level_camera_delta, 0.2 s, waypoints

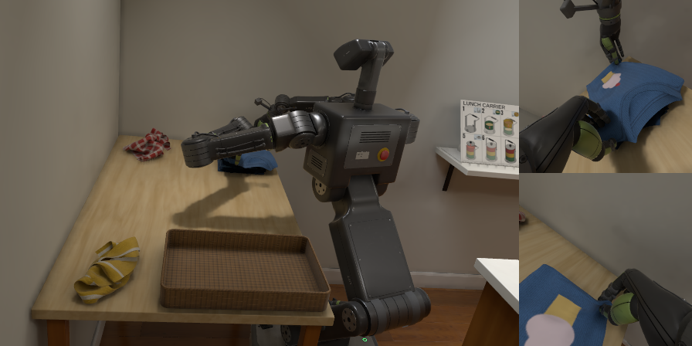R 64 648 1977, -23 95 -20, -34 11 93, 1, tips 11 40 124, 20 54 127, 4 59 126, -12 49 120, -27 50 109. L -7 657 1733, -3 99 17, 16 17 -97, 28, tips 15 -25 124, 21 -68 125, 4 -69 125, -13 -68 122, -28 -71 109. Base. Camera 722, 5 38 93, 99 -13 0

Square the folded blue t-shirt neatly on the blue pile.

R500500500500500500499t508529485i499479491m500491495r500499500l500500500 L500502500500500500501t500500500i500500500m500501500l500500500 B500500500
